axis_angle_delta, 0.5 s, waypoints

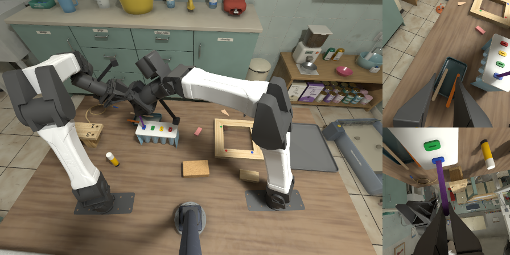R 324 183 178, 12 80 -59, -99 14 -1, 9. L 453 243 155, 12 -69 -71, -99 -13 -5, 36. Camera -86 -1 637, 60 -1 -80, -2 -100 0

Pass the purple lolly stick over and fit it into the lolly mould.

right position: 0.0 -0.1 -3.0; rotation: -0.10 0.01 -1.00 0.3; gripper: 0.0
left position: 0.0 0.0 0.0
